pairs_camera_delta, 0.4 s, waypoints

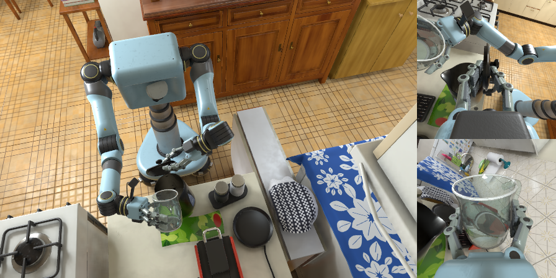R -116 240 910, 97 10 -20, -22 27 -94, 89. L -148 91 996, -83 48 29, -35 -84 41, 14. Camera 1948, -3 -55 -84

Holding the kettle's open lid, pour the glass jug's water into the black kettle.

R: position x=+0 y=-2 z=-1 rotation rx=-0.1 ry=+0.0 rz=+0.0 grip=-29 | L: position x=+0 y=-3 z=-1 rotation rx=-0.3 ry=-0.2 rz=+0.1 grip=-6
